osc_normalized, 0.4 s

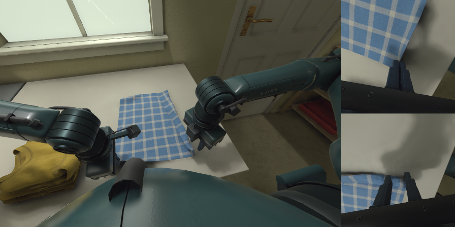R 291 -154 842, 3 0 -100, -94 -34 -3, 26. L 292 107 837, 14 0 -99, -99 0 -14, 2. Base. Head -14 49. Camera 105 -19 1228, 64 -16 -75, -24 -97 0

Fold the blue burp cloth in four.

[-0.008, -0.021, 0.023, 0.000, -0.001, 0.044, 0.53, 0.000, 0.000, 0.000, 0.000, 0.000, 0.000, 1.00, 0.000, 0.000, 0.000, 0.000, 0.000]
